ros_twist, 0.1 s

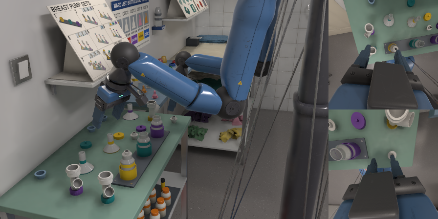R 436 -209 916, 23 5 -97, 9 -100 -3, 40. L 488 317 1081, 40 -14 -91, -35 -94 0, 70. Base. Camera 44 1126 1485, 28 -88 -39, -95 -30 -2

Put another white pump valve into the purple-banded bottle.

right_twist: {linear: {x: -0.004, y: -0.055, z: -0.083}, angular: {x: -0.06, y: 0.06, z: -0.14}}
right_gripper: {position: 0.040}
left_twist: {linear: {x: 0.000, y: 0.000, z: 0.000}, angular: {x: 0.00, y: 0.00, z: 0.00}}
left_gripper: {position: 0.070}
cmd_vel: {linear: {x: 0.000, y: 0.000}, angular: {z: 0.00}}
